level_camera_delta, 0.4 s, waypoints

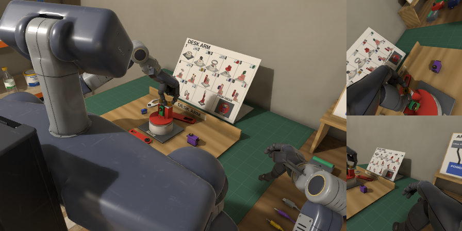R 279 507 536, -35 80 49, 44 -33 84, 68, tips 15 5 124, 24 89 125, 6 88 125, -10 40 66, -22 39 59. L -3 513 886, -2 100 0, -95 -1 -30, 4, tips 17 -34 124, 16 -64 125, 7 -44 66, -10 -40 58, -21 -40 53. Base. Camera 657, 2 55 84, 100 -3 0

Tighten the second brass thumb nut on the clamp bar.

R500500500500500500501t500500500i500500500m500500500r500500500l500500499 L501500500500467499502t500500500i501499500m500500502r500500502l500499500 B500500500
